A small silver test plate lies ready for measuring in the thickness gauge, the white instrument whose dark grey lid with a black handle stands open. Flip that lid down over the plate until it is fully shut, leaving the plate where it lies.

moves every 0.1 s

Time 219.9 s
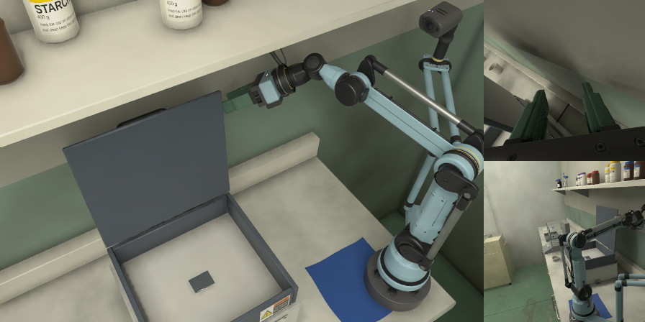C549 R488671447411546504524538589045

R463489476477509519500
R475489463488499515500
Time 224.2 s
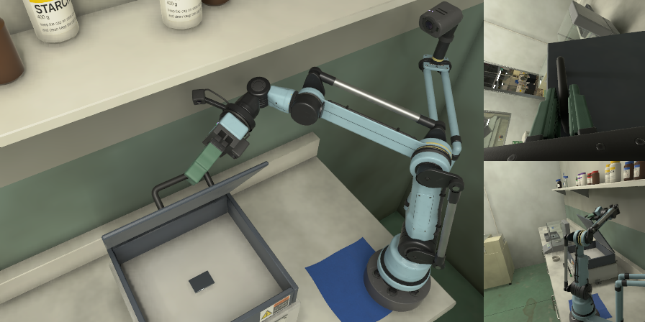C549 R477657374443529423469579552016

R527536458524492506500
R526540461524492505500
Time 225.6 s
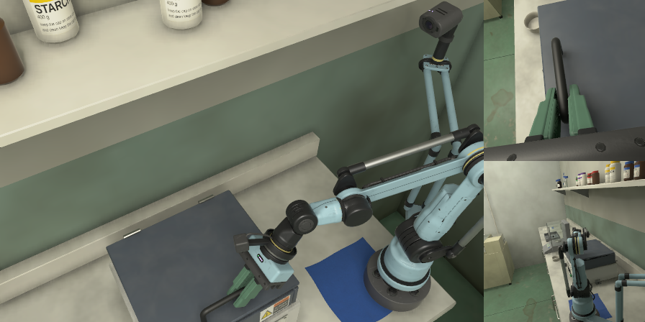C549 R496710343446577465449503586016

R503509502504500499500
hold
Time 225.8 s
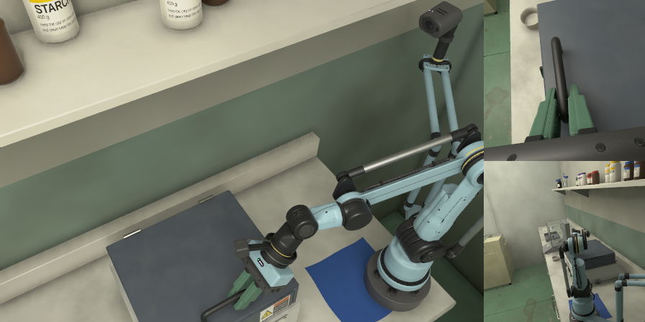C549 R496712343446578468449500586016

R502502502501500499500
hold
hold
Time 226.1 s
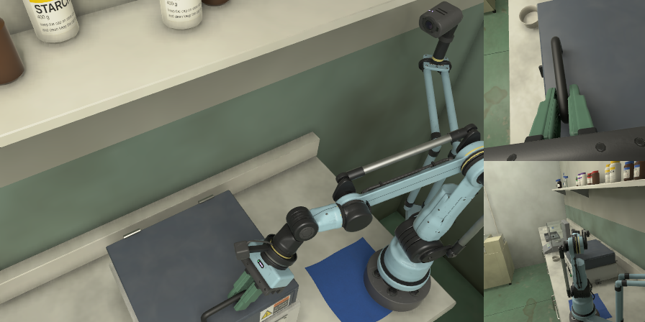C549 R497713343447578468449500586016

R502500502500500499512
hold
hold
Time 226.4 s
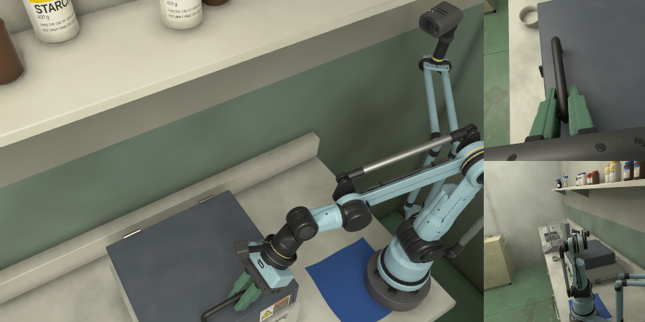C549 R497713343447578468449500586018

hold
hold
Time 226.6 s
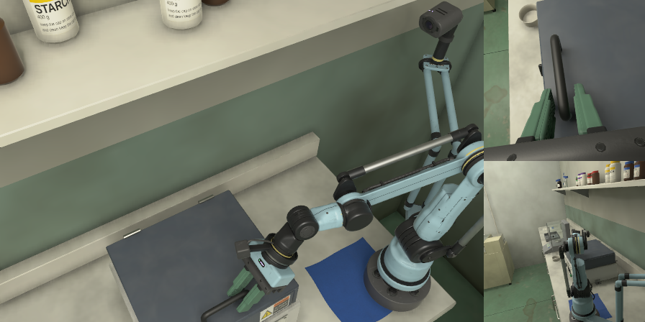C549 R497713344447579468449500586028

hold
R500499500500500500524
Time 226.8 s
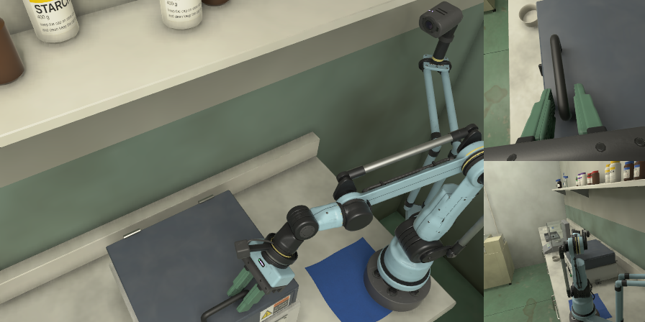C549 R497713344447579468449500586035

R503492502
R507483504500500500533
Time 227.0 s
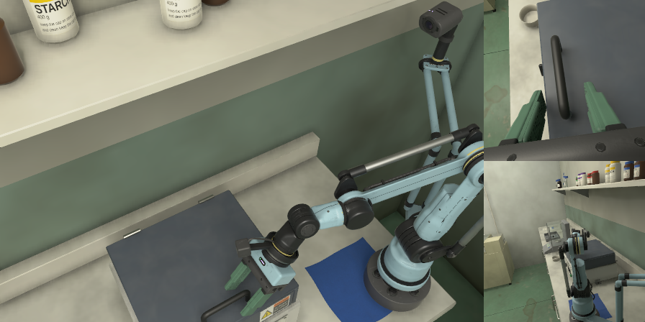C549 R498711344447579468449500586059

R511470507
R515461509500500500528
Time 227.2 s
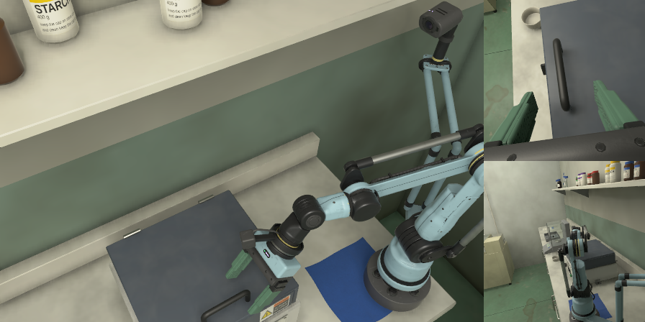C549 R500705346447579468449500586082

R517455510
R518454510
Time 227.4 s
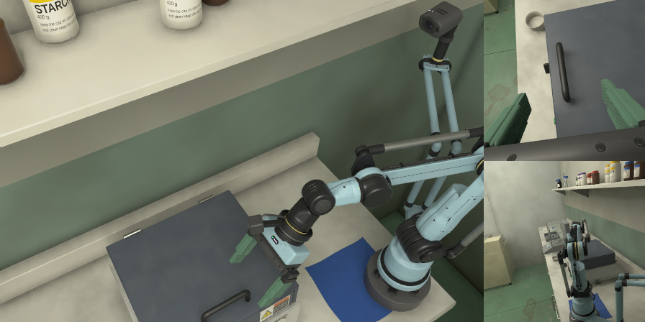C549 R504696348447579468449500586094

R516459509
R513466508
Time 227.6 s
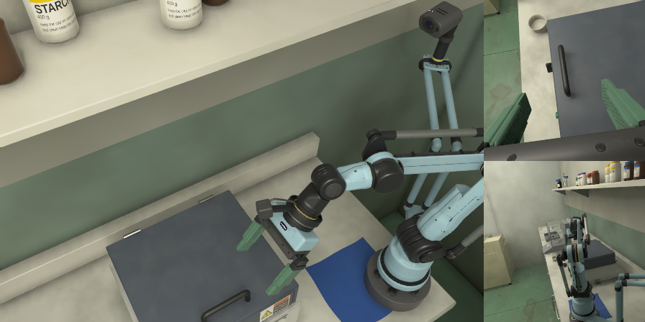C549 R507688349447579468449500586094

R508477505
R504486503
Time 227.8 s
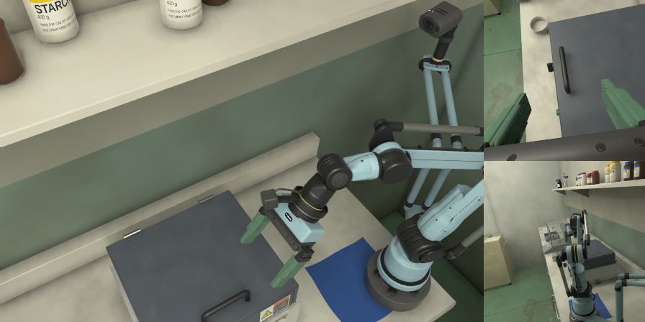C549 R508684350447579468449500586094

hold
R500498501
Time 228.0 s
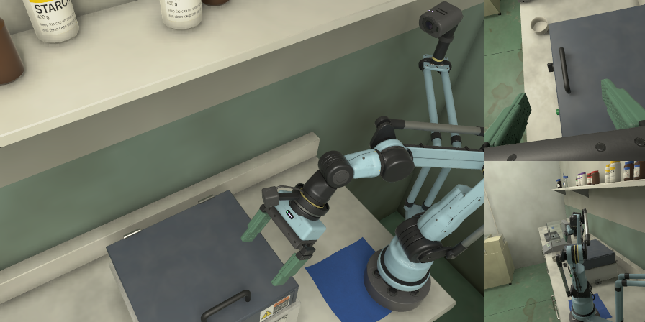C549 R508683351447579468449500586094

hold
R500500500
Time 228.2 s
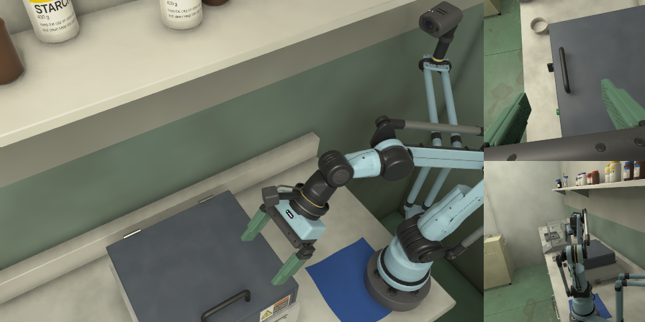C549 R508683351447579468449500586094

hold
hold
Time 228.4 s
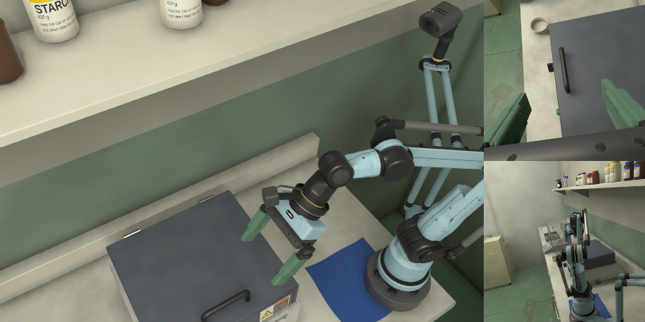C549 R508683351447579468449500586094

hold
hold
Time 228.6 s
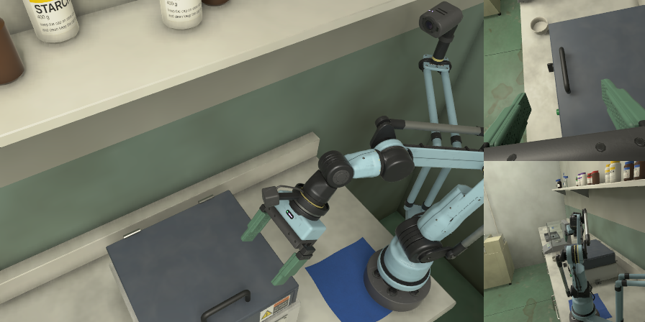C549 R508683351447579468449500586094

hold
hold
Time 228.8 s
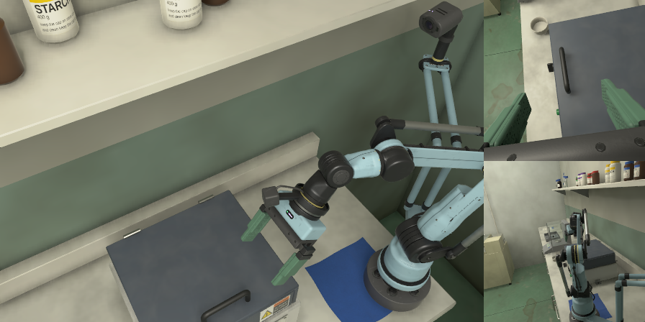C549 R508683351447579468449500586094

done
